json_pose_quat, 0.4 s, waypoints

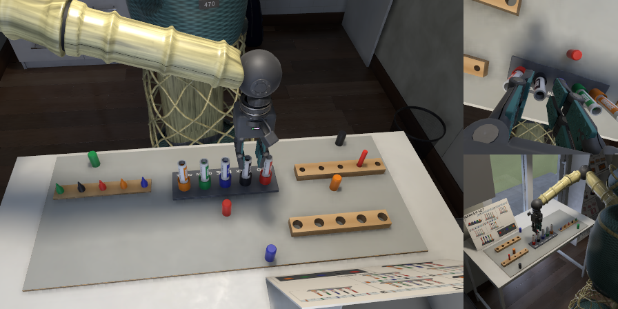R 666 -39 139, 0 0 -100, -20 -98 0, 32. Camera 1170 -268 781, -61 22 -76, 32 95 2
{"arm": {"position": [0.666, -0.039, 0.139], "rotation": [0.001, 0.995, -0.102, 0.002], "gripper": 0.032}}

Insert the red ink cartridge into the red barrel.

{"arm": {"position": [0.677, 0.028, 0.151], "rotation": [0.002, 0.995, -0.102, 0.002]}}
